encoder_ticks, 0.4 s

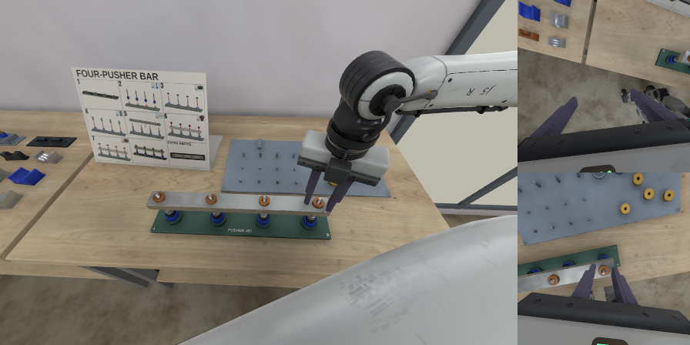R joints 107 64 -99 138 -80 89 -64, 301 -229 120, 0 0 -100, -67 -74 0, 38. L joints -12 118 22 97 118 -94 17, 392 443 257, 0 0 -100, 0 -100 0, 128. Torso joints 383. Base. Head -20 50. Camera 142 -26 480, 60 -22 -77, -34 -94 0
3270,2775,917,3621,1136,3056,1320,38,1907,3390,2303,3153,3392,977,2238,128,383,0,0,2048,1820,2616

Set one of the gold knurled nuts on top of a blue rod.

3302,2779,915,3615,1164,3067,1309,40,1908,3389,2302,3154,3392,976,2238,128,383,0,0,2048,1822,2616
